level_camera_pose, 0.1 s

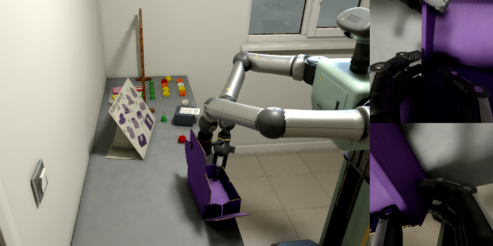R 165 950 1245, -14 96 -25, 18 27 95, 7, tips 0 -21 148, 23 -9 131, 0 4 142, -23 -5 136. L 72 871 1188, -12 98 19, 24 21 -95, 24, tips 0 21 145, 23 -24 147, 0 -20 147, -23 -20 146. Base. Camera 981, 1 49 87, 100 -1 0
R541737561486596475518527595007t500500500i500500500m500500500r500500500 L518718547488598519524521405024t500500500i500500500m500500500r500500500 B500500500

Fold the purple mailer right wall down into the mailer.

R541738561486596476518526595000t500512497i500491492m500490494 L518718547488597519524521405024i500503500
